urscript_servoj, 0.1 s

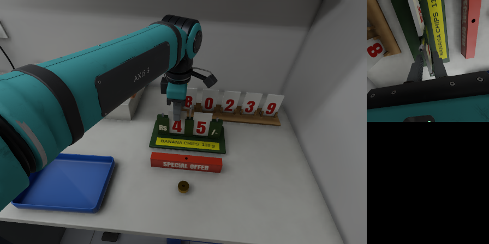R joints 11 -11 106 0 85 -111, 538 -92 103, 0 0 -100, -99 -17 0, 22. Camera 102 -206 497, 71 15 -69, 25 -97 4
servoj([0.1921, -0.1870, 1.8481, 0.0023, 1.4773, -1.9319])
rq_move(205)

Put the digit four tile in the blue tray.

servoj([0.1925, -0.1861, 1.8470, 0.0021, 1.4784, -1.9322])
rq_move(255)
